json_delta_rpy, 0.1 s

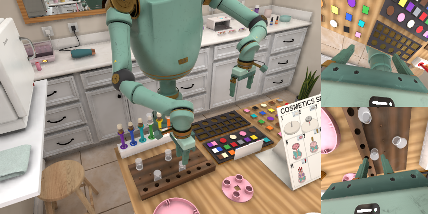R 483 -280 83, 0 0 -100, -98 18 0, 36. L 377 162 171, -1 0 -100, 0 -100 0, 110. Base. Camera 951 -650 713, -71 44 -55, 56 83 -6

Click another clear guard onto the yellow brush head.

{"right": {"position": {"x": 0.2, "y": 0.1, "z": -0.6}}}
